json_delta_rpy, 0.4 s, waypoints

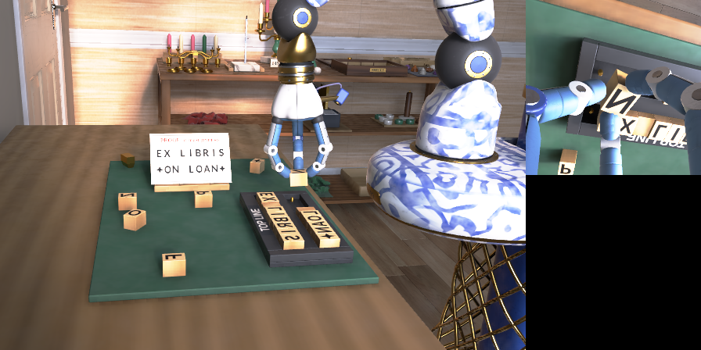R 368 32 83, -8 5 -100, 25 97 3, 24, tips 0 -15 143, 20 8 145, -21 9 146. Base. Camera 624 927 377, -20 -93 -32, -98 20 5

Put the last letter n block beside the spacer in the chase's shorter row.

{"arm": {"position": {"x": 4.4, "y": 44.7, "z": -6.5}, "rotation": {"roll": 1.1, "pitch": 0.9, "yaw": 13.4}, "grip": 0.06, "thumb": {"thumb_x": 0.0, "thumb_y": 0.2, "thumb_z": -0.1}, "index": {"index_x": -10.0, "index_y": -1.4, "index_z": -3.4}, "middle": {"middle_x": 10.4, "middle_y": -2.0, "middle_z": -3.7}}, "base": {"forward": -0.1, "left": -0.1, "turn_left": 0.0}}
